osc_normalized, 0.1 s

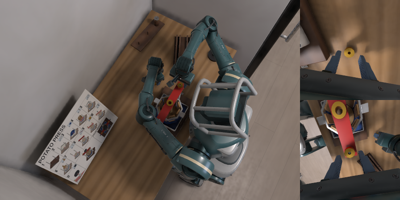R 284 -124 248, 1 -1 -100, 100 -3 1, 44. L 447 -153 46, 0 1 -100, 88 -47 -1, 46. Base. Camera 97 436 1607, 19 -28 -94, -87 -50 -3

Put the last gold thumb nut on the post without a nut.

[0.000, 0.000, 0.000, 0.000, 0.000, 0.000, 0.20, -0.001, -0.003, -0.001, 0.003, 0.004, 0.005, 0.17, 0.000, 0.000, 0.000]
